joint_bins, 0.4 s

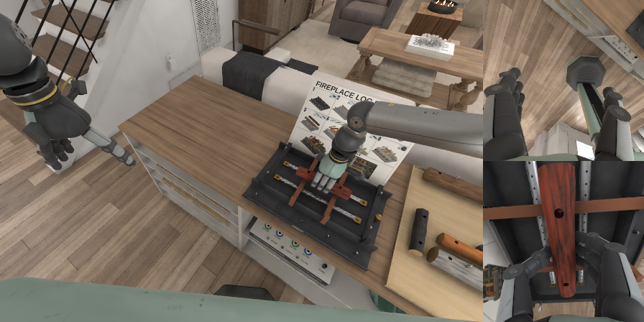R joints 87 39 -113 86 -65 0 -14, 558 -260 74, 0 1 -100, -88 48 0, 32, tips 0 -26 144, 23 24 146, 0 24 146, -23 24 147. L joints 161 62 -140 131 -84 31 -123, 376 343 382, 0 0 -100, 0 -100 0, 126, tips 0 76 145, 23 -74 147, 0 -74 147, -23 -74 147. Torso joints 748. Base. Camera 129 7 732, 60 5 -80, 8 -100 0

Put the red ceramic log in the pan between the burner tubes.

128 128 128 128 128 128 128 69 128 103 138 128 143 133 128 143 133 128 143 133 128 128 128 128 128 128 128 255 128 128 128 128 128 128 128 128 128 128 128 128 128 128 128 128
